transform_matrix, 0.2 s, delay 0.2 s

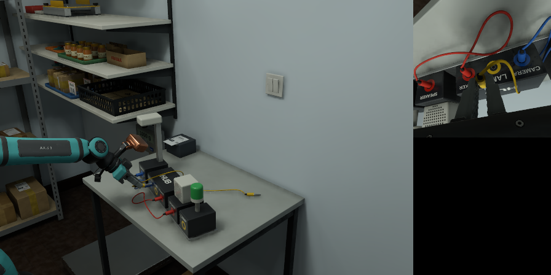R 528 -103 104, 55 -37 -75, 55 84 -1, 12. Base. Camera -305 -1092 816, 73 57 -38, 61 -79 -2
matrix: -0.630 0.547 0.552 0.528 0.405 0.837 -0.368 -0.103 -0.663 -0.008 -0.749 0.104; gripper: 0.012
base: 0.000 0.000 0.000

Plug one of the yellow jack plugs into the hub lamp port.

matrix: -0.698 0.405 0.590 0.538 0.305 0.914 -0.267 -0.097 -0.648 -0.006 -0.762 0.054; gripper: 0.000
